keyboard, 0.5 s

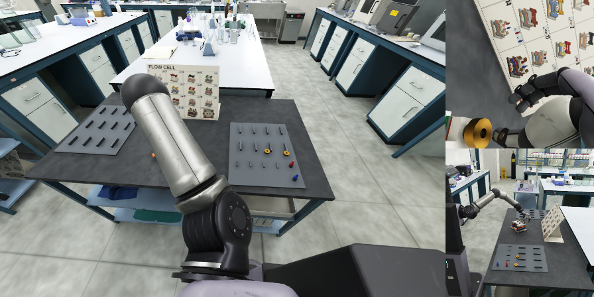R -235 491 594, 37 93 6, 4 -8 100, 30, tips 13 17 105, 20 59 105, 5 59 105, -9 34 55. Base. Head -86 49. Camera 606, 0 75 66, 100 0 0

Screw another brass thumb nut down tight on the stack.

> d100 r21 w46 i1 q19 l2 x2
